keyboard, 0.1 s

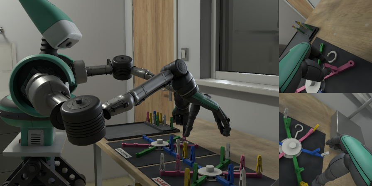R 200 254 995, 0 100 0, 99 0 14, 96, tips 15 -12 123, 21 106 124, 4 106 125, -13 107 122, -28 104 102. L 195 361 1437, -1 100 4, -8 4 -100, 0, tips 15 -38 124, 16 -58 125, 7 -45 63, -10 -43 56, -22 -42 51. Base. Camera 441, 0 13 99, 100 2 0

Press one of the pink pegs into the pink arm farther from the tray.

L> f5
